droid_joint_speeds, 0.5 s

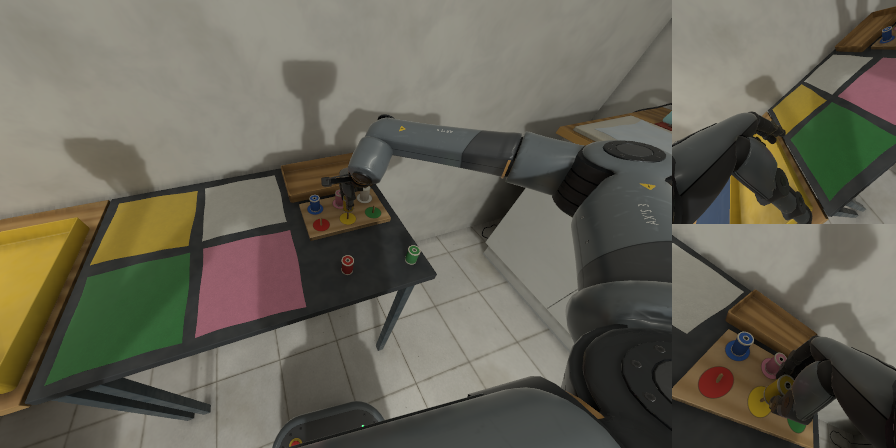R joints 71 63 -73 93 -122 59 -122, 628 -157 77, 0 0 -100, 100 -5 0, 22, tips 17 25 123, 25 64 125, 6 64 124, -14 43 56. L joints -25 50 58 135 77 -96 5, 342 501 231, 0 0 -100, -100 0 0, 96, tips 17 13 122, 29 -106 123, 6 -107 125, -18 -107 121. Torso joints 616. Base. Head -12 48. Camera 127 -16 553, 65 -14 -74, -21 -98 0

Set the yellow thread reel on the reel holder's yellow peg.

[-0.01, -0.01, -0.01, -0.01, -0.02, -0.02, 0.01, 0.92, 0.000, 0.000, 0.000, 0.000, 0.000, 0.000, 0.000, 0.000, 0.000, 0.000, 0.000, 0.000, 0.00, 0.00, 0.00, 0.00, 0.00, 0.00, 0.00, 0.00, 0.000, 0.000, 0.000, 0.000, 0.000, 0.000, 0.000, 0.000, 0.000, 0.000, 0.000, 0.000, 0.000, 0.000, 0.000, 0.000, 0.00, 0.00]
